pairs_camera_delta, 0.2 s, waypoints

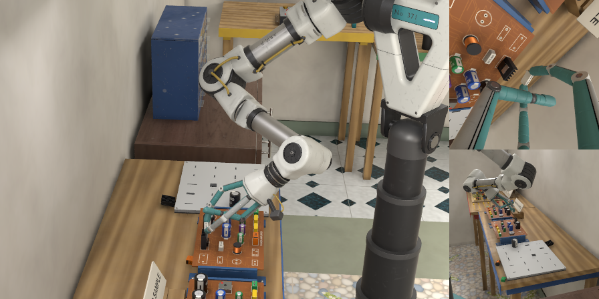R -32 184 1683, -69 59 42, -72 -54 -43, 42, tips 0 46 164, 16 8 199, -17 9 199. Base. Camera 1033, 2 -89 -45

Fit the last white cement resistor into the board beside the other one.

position x=+29 y=+42 z=-6 rotation rx=-9.1 ry=+1.1 rz=+6.4 grip=-15 thumb thumb_x=+0 thumb_y=+0 thumb_z=+0 index index_x=-12 index_y=-2 index_z=-3 middle middle_x=+13 middle_y=-2 middle_z=-3 | base forward=+0 left=+0 turn_left=+0.0
